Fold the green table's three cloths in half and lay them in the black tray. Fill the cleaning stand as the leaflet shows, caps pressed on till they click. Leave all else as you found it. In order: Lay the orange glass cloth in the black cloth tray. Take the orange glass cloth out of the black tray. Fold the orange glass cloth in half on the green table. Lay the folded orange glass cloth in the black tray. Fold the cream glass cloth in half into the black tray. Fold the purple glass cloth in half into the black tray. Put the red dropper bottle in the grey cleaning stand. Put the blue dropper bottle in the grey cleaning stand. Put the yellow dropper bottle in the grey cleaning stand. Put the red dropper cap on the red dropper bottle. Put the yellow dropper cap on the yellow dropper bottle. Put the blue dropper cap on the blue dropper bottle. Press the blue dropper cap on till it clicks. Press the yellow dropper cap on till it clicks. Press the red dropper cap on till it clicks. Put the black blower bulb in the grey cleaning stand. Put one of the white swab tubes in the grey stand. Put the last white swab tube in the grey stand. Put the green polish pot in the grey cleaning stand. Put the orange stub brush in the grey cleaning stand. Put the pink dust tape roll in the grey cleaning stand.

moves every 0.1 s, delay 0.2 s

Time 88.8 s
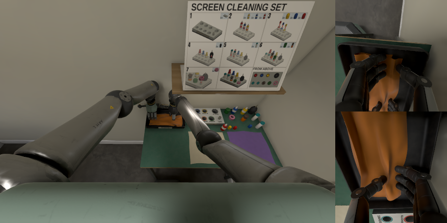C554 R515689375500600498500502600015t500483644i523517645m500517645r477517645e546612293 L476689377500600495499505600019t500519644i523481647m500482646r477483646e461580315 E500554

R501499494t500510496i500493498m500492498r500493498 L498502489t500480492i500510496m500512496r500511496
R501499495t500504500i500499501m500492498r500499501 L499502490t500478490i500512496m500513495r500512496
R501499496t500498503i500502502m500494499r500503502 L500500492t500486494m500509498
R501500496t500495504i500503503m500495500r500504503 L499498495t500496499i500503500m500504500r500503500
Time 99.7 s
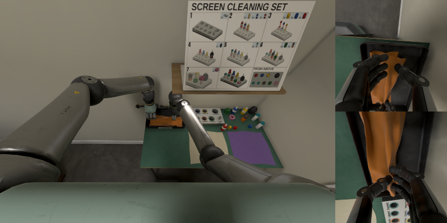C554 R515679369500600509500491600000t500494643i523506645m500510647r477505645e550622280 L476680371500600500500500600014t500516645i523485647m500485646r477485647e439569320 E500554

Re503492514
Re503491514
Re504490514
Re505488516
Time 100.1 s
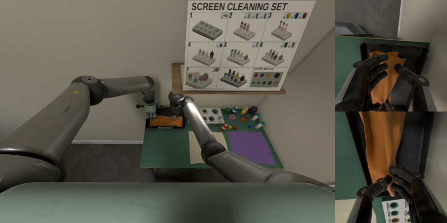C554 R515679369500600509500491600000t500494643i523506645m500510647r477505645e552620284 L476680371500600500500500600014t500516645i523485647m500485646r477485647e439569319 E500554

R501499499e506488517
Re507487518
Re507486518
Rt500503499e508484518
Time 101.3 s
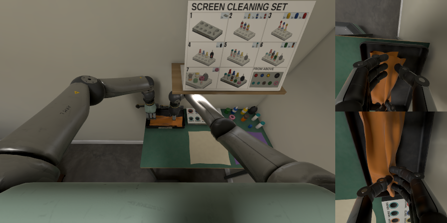C554 R515679369500600509500491600000t500494643i523506645m500511647r477505645e561604302 L476680371500600500500500600014t500516645i523485647m500485646r477485647e439569319 E500554

Re505482512
Re502482512
R495491503e502479512
R498499498500500499500 B500500500
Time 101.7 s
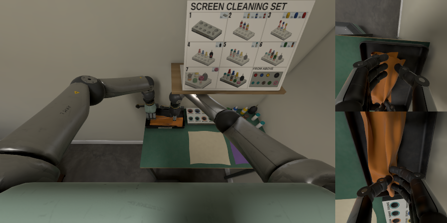C554 R515681367500600508500492600000t500494643i523506645m500511647r477505645e563598307 L475680371500600500500500600014t500516645i523485647m500485646r477485647e437569319 E500554

L498500497
hold
hold
hold
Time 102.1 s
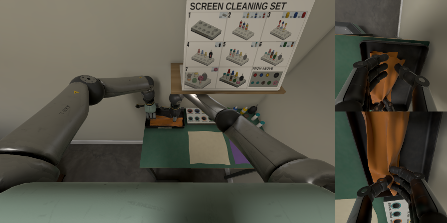C554 R515681367501600507500493600000t500494643i523506645m500511647r477505645e564598307 L475680371500600500500500600014t500516645i523485647m500485646r477485647e437568319 E500554

R501500498500500500500
R503503496
R505505495
R505504496
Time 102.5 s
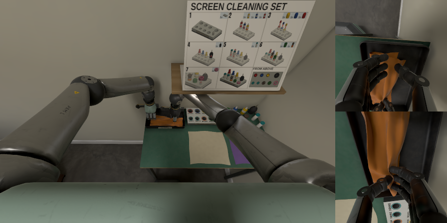C554 R517682367501600507500493600000t500494643i523506645m500511647r477505645e565598307 L476680371500600500500500600014t500516645i523485647m500485646r477485647e438569319 E500554

hold
hold
hold
hold
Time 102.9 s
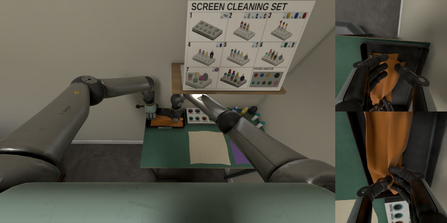C554 R518684366501600507500493600000t500494643i523506645m500511647r477505645e566599306 L476680371500600500500500600014t500516645i523485647m500485646r477485647e438569319 E500554

hold
hold
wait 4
Re494507495
Re491515489
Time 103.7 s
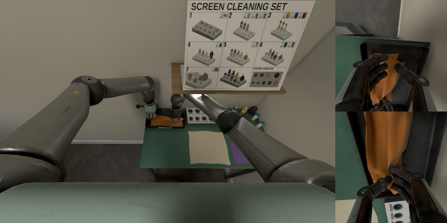C554 R518683366501600507500493600000t500494643i523506645m500511647r477505645e567599306 L476680371500600500500500600014t500516645i523485647m500485646r477485647e438569319 E500554

Re490516488
R499499498e490515487
Re490515487
Re490515486
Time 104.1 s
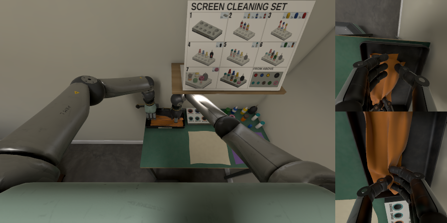C554 R518683366501600507500493600000t500494643i523506645m500511647r477505645e564604302 L476680371500600500500500600014t500516645i523485647m500485646r477485647e438569319 E500554

Re490515485
Re490514484
Re491513484
Re492512485
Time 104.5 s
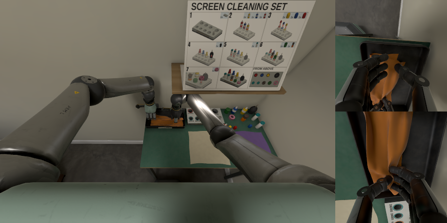C554 R518683366501600507500493600000t500494643i523506645m500511647r477505645e560612295 L476680371500600500500500600014t500516645i523485647m500485646r477485647e438569319 E500554

Re493512486
Re495509488
hold
hold
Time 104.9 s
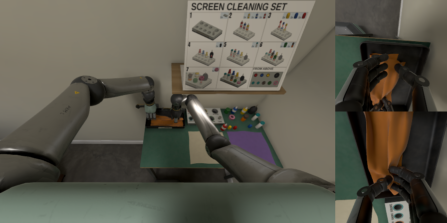C554 R518683366501600507500493600000t500494643i523506645m500511647r477505645e556618288 L476680371500600500500500600014t500516645i523485647m500485646r477485647e439569319 E500554

hold
hold
hold
hold
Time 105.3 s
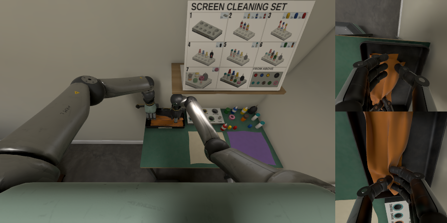C554 R518684366501600507500493600000t500494643i523506645m500511647r477505645e555619286 L476680371500600500500500600014t500516645i523485647m500485646r477485647e439569319 E500554

hold
R500496499504500500500
R501493499509500500500
R501490498513499500500
R500488498516499500500
R499488499517500501500
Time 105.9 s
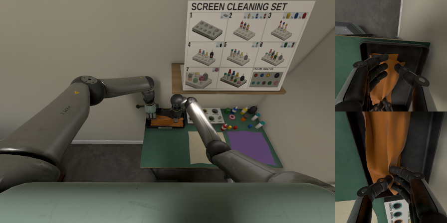C554 R518682366501599513500487599000t500494643i523506645m500511647r477505645e558621283 L476680371500600500500500600014t500516645i523485647m500485646r477485647e439569319 E500554

R500489499517500501500
R500490499517499501500
R499490500517499500500
R498490500518500500500
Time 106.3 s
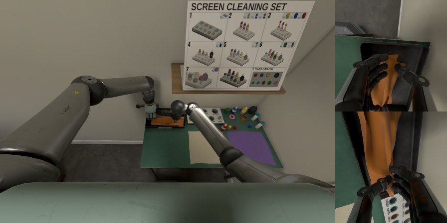C554 R518677367501593538500462593000t500494643i523506645m500511647r477505645e573624278 L476680371500600500500500600014t500516645i523485647m500485646r477485647e439569320 E500554

R499491499517500501500
R500494498513499501500t500503499
R500496499509500500500
R500497499505500500500
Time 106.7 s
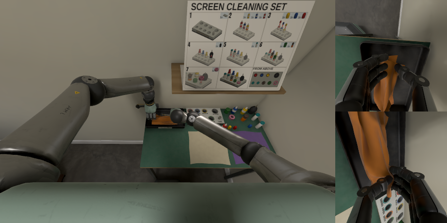C554 R517673367500580561500439580000t500494643i523506645m500511647r477505645e592616283 L476680371500600500500500600014t500516645i523485647m500485646r477485647e439569319 E500554

Ri500499500r500499500
hold
hold
Rt500504499
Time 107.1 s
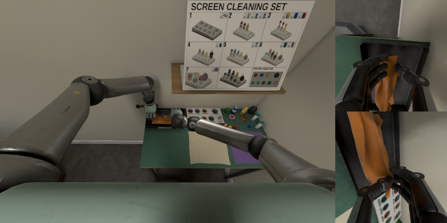C554 R517672368500574567500433574000t500494643i523505645m500511647r477505645e596611286 L476680371500600500500500600014t500516645i523485647m500485646r477485647e439569319 E500554

hold
R499500499
Rm500493498
R499499499
Ri500499500r500499500
Rm500492497
Rt500504498
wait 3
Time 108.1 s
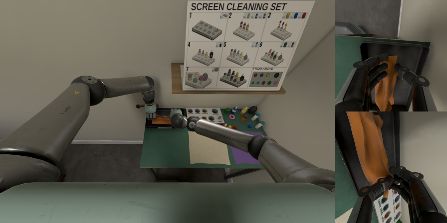C554 R517672368500574567500433574000t500495643i523504645m500511648r477504645e596612286 L476680371500600500500500600014t500516645i523485647m500485646r477485647e438569319 E500554

L503500501501500499500t500503500i500497500m500497500r500497500
L506500503502500497500t500507500i500493500m500493500r500493500
L509501504503500495500t500510500i500490500m500490500r500490500
L512502504504499494500t500510500i500490500m500490500r500490500
L514501502503499495500
L515501501501500496500
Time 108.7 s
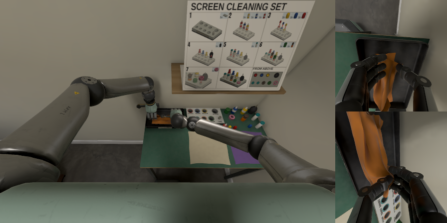C554 R517672368500574567500433574000t500495643i523504645m500511648r477504645e596612286 L479681373504600503500497600024t500521645i523480647m500480646r477480647e438569319 E500554

L516500500500500497500
L516500499500500497500
L515500499501500497500
L511502499501500497500
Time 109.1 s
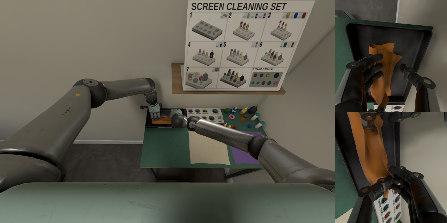C554 R517672368500574567500433574000t500495643i523504645m500511648r477504645e596612286 L485682374510599505499495600037t500528645i523473647m500473646r477473647e439571319 E500554

L508507499
L506511499
L505511498
L502508499
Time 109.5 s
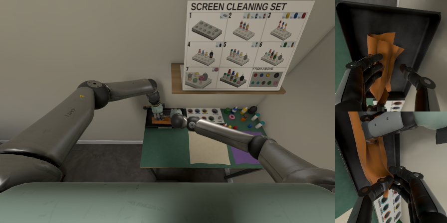C554 R517672368500574567500433574000t500495643i523504645m500511648r477504645e596612286 L491683374514599506499495600038t500528645i523473647m500473646r477473647e442573319 E500554

L501504498
hold
hold
hold
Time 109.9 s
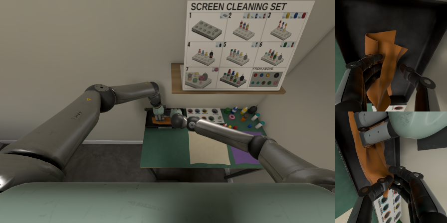C554 R517672367500574567500433574000t500495643i523504645m500511648r477504645e596612286 L492687374514599505499495600038t500528645i523473647m500473646r477473647e445576318 E500554

hold
L499499499
L497499499
hold
hold
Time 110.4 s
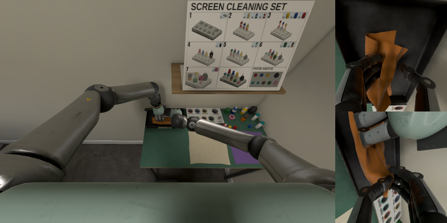C554 R517672368500574567500433574000t500495643i523504645m500511648r477504645e596612286 L492687374514599506499495600038t500528645i523473647m500473646r477473647e445576318 E500554

hold
L500499498t500497500i500503500m500502500r500503500
L500499497t500494500i500505500m500505500r500505500
L499499496
Lt500494500i500505500m500505500r500505500
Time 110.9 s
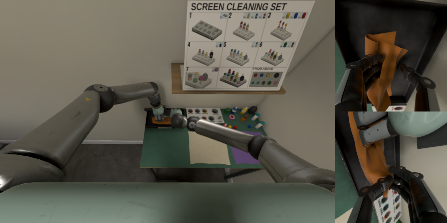C554 R517672368500574567500433574000t500495643i523504645m500511648r477504645e596612286 L492687374514599506499495600037t500528645i523473647m500473646r477473647e445576318 E500554

L500499497t500494500i500505500m500504500r500505500
L500499496t500494500i500505500m500504500r500505500
Lt500494500i500505500m500504500r500505500
L499499497t500494500i500505500m500504500r500505500
